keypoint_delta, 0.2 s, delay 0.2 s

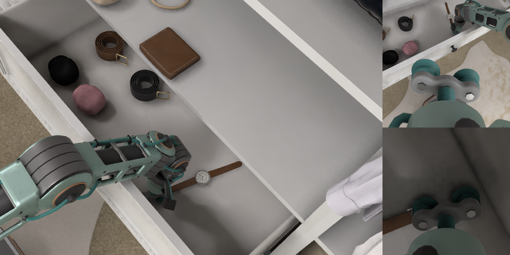R 4 1123 398, -22 95 -20, -88 -29 -37, 40. L -384 578 566, 69 72 -10, -4 -10 -99, 40. Camera 1134, 8 88 47, 100 -10 0

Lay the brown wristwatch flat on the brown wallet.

R508482505511501509509508508 L500500500
